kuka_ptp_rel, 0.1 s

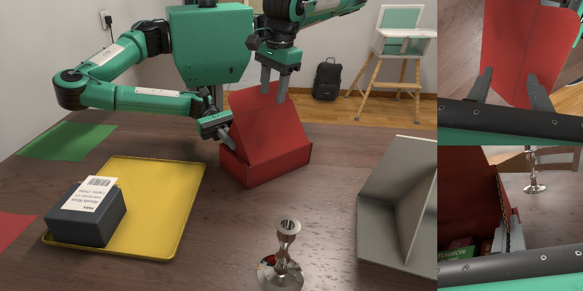R joints 80 37 -102 120 -11 -69 101, 646 -61 97, 95 27 -15, 26 -96 -4, 2. L joints 114 16 -102 75 117 -92 -15, 637 42 227, -7 -2 -100, -95 -31 7, 51. Torso joints 456. Base. Camera 1264 -242 504, -82 18 -54, 23 97 -2

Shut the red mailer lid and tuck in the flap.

R: GRIP(0.0)
L: PTP_REL {A1 -0.84, A2 0.36, A3 0.18, A4 1.04, A5 0.34, A6 0.23, A7 0.27}
L: GRIP(83.9)
